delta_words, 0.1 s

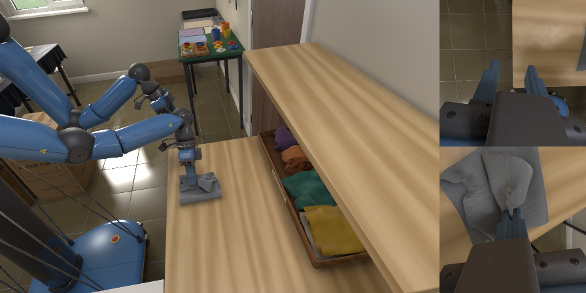R -147 633 567, 6 89 -45, 2 -45 -89, 3. L -218 532 811, 42 91 -1, -4 0 -100, 39. Base. Camera 668, -5 65 76, 100 8 0

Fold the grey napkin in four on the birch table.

R down 8 away 2 tipnear 1 close 3 L right 0 B500500500
